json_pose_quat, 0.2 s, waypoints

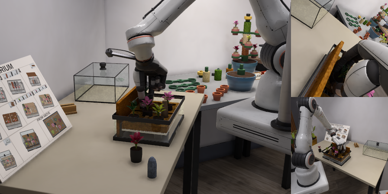R 435 290 87, 0 0 -100, 55 -84 0, 24, tips 21 43 176, 34 88 178, 9 89 177, -14 61 80, -31 59 72. Base. Camera -567 1185 526, 71 -64 -30, -67 -74 0
{"arm": {"position": [0.435, 0.290, 0.087], "rotation": [0.001, 0.958, 0.286, -0.003], "gripper": 0.024, "thumb": [0.021, 0.043, 0.176], "index": [0.034, 0.088, 0.178], "middle": [0.009, 0.089, 0.177], "ring": [-0.014, 0.061, 0.080], "little": [-0.031, 0.059, 0.072]}, "base": [0.000, 0.000, 0.000]}

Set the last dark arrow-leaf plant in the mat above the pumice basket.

{"arm": {"position": [0.435, 0.290, 0.088], "gripper": 0.009, "thumb": [0.022, 0.049, 0.175], "index": [0.033, 0.084, 0.177], "middle": [0.009, 0.087, 0.176], "little": [-0.030, 0.059, 0.073]}}
